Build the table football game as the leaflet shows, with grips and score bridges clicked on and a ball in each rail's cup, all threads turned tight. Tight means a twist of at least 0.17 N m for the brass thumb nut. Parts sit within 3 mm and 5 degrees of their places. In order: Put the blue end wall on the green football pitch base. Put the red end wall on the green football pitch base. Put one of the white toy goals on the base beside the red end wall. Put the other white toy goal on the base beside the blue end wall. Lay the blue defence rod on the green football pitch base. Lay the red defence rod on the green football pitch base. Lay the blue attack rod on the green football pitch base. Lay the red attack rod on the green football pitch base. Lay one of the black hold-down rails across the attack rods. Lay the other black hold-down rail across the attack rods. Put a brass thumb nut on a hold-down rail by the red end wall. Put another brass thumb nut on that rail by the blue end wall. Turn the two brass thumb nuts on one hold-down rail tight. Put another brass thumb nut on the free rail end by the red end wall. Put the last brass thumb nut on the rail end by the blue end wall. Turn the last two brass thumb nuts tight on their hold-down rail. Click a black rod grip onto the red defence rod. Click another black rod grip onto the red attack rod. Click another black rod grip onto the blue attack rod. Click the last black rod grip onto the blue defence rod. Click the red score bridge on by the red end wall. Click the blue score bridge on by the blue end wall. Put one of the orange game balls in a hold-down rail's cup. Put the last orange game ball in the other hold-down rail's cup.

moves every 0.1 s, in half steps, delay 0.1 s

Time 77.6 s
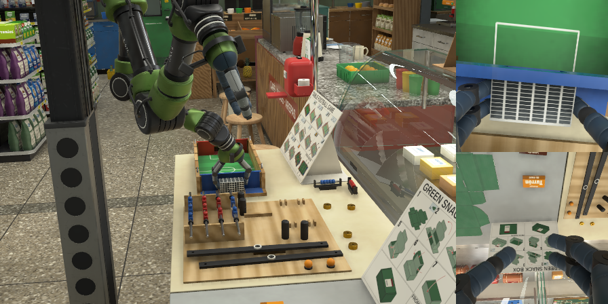C518 R506560516534594505485500599036t500473645i512526647m488526647e456574577 L496672711497598520600501509081t500549645i512451647m488451647e409588737

Lt500504500i500497500m500497500
Lt500508500i500493500m500493500
hold
Lt500504500
hold
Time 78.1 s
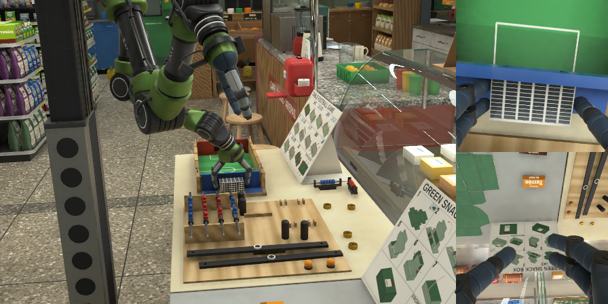C518 R506560516534594505485500599036t500473645i512526647m488526647e456574577 L496672711497598520600501509094t500557645i512445647m488445647e409588737

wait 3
L498490501
L497478499
L498466496
L499458492498500501500t500495500i500504500m500503500
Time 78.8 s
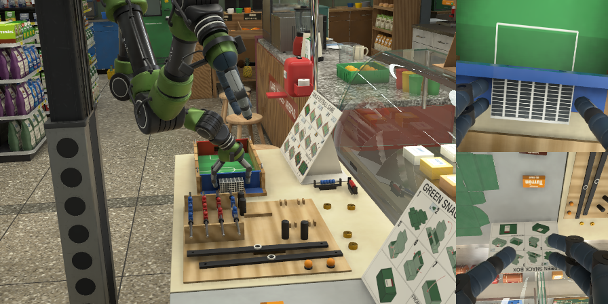C518 R506560516534594505485500599036t500473645i512526647m488526647e456574577 L496671710498598520600501509096t500558645i512444647m488444647e408588737

L499454477t500487500i500512500m500511500
L500454459496500502500t500487500m500511500
L501456441496500500500t500488500i500512500m500511500
L501460428494500501500t500488500i500512500m500511500
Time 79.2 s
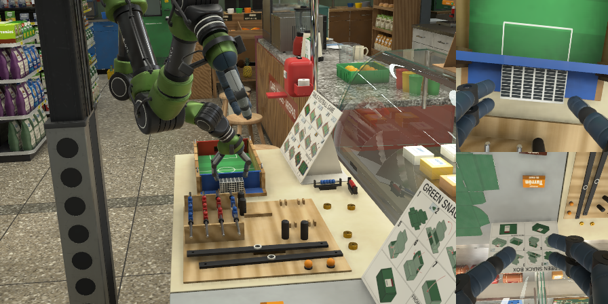C518 R506560516534594505485500599036t500473645i512526647m488526647e456574577 L497663706497598519600501509077t500547645i512453647m488452647e408588737

L500466419493500499500t500488500i500512500m500512500
L500472415493500499500t500488500i500512500m500512500
L499476413491500499500t500488500i500512500m500512500
L501480410491500499500t500488500i500512500m500512500
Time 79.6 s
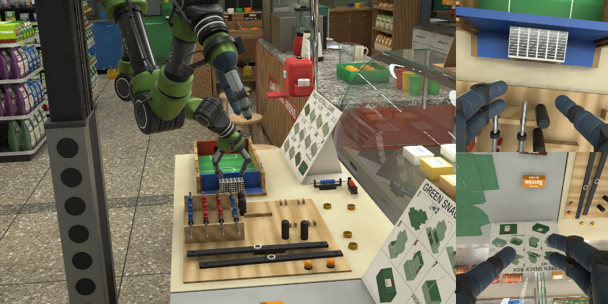C518 R506560516534594505485500599036t500473645i512526647m488526647e456574577 L497657692498599515600501509050t500533645i512466647m488465647e414589736

L501484410491502499500t500495500i500511500m500513500
L500486409491502499500t500495500i500505500m500506500
L500490409491500499500t500499500i500501500
L500492409491500499500t500494499i500503499m500503499
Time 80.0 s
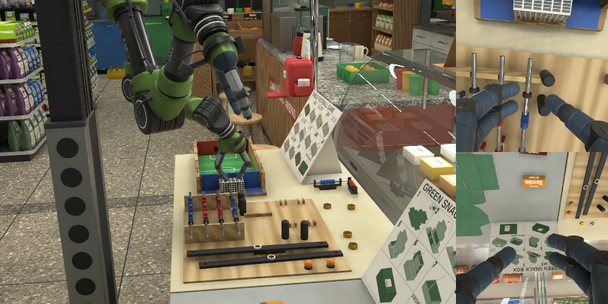C518 R506560516534594505485500599036t500473645i512526647m488526647e456574577 L498654676499599510600500508027t500523645i512479647m488478647e421589730

L501498410492500501500t500498500i500502500m500503500
L499500413492500501500t500495499i500505499m500505499
L498504420491500499500t500501500i500500501m500501500
L500508428i500500501
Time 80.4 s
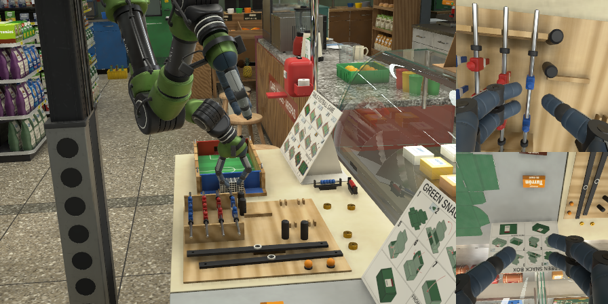C518 R506560516534594505485500599036t500473645i512526647m488526647e456574577 L498653659499600506600501508020t500519645i512481646m488481647e427588721

L499514437493502499500t500502501i500499500
L499516446
L499518457496500500500
L499520468496500500500
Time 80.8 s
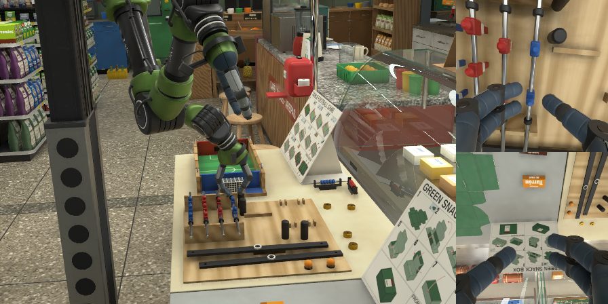C518 R506560516534594505485500599036t500473645i512526647m488526647e456574577 L499656647499600502600501507022t500520646i512481647m488482646e432587714

L498520479
L497518488
L498512494
hold
